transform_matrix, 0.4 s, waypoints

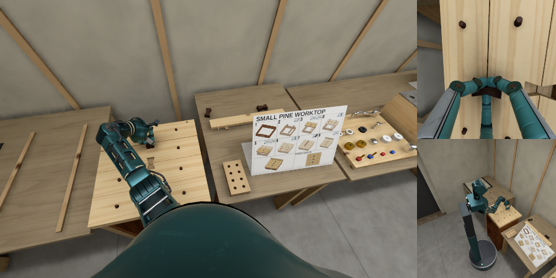R 589 238 121, 21 -23 -95, -90 33 -28, 11, tips 0 -7 151, 6 4 152, -24 14 152. Base. Camera 102 -4 798, 58 -3 -82, -6 -100 0
matrix: -0.377 -0.901 0.214 0.589 -0.916 0.328 -0.232 0.238 0.139 -0.283 -0.949 0.121; gripper: 0.011; thumb: 0.000 -0.007 0.151; index: 0.006 0.004 0.152; middle: -0.024 0.014 0.152
base: 0.000 0.000 0.000

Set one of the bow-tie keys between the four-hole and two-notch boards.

matrix: -0.369 -0.914 0.167 0.590 -0.915 0.325 -0.240 0.239 0.165 -0.241 -0.956 0.120; gripper: 0.000; thumb: 0.000 0.000 0.148; index: -0.003 -0.002 0.146; middle: -0.012 0.007 0.148
